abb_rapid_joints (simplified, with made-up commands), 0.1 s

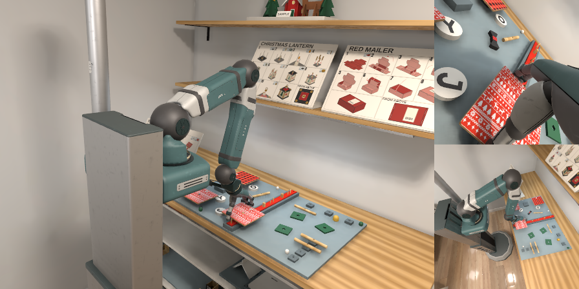R joints -1 62 134 -54 -2, 428 23 923, 2 -2 -100, 100 6 1, 96, tips 15 -22 118, 21 116 119, 4 112 121. Torso joints 871. Base. Camera -484 -718 1582, 68 66 -30, 71 -70 5
MoveAbsJ [-1.5,62.1,134.5,-54.4,-2.4], v10, fine, tool0;
g_MoveTo 96.0;
Set_thumb [15.1,-21.5,117.7];
Set_index [21.0,115.6,118.6];
Set_middle [4.1,112.4,120.6];
Set_torso [871.3];
Set_base [0.0,0.0,0.0];

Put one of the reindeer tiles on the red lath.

MoveAbsJ [-1.6,62.5,134.2,-54.5,-2.4], v20, fine, tool0;
Set_thumb [14.4,-12.9,120.8];
Set_index [20.6,105.4,122.5];
Set_middle [4.0,110.5,121.1];
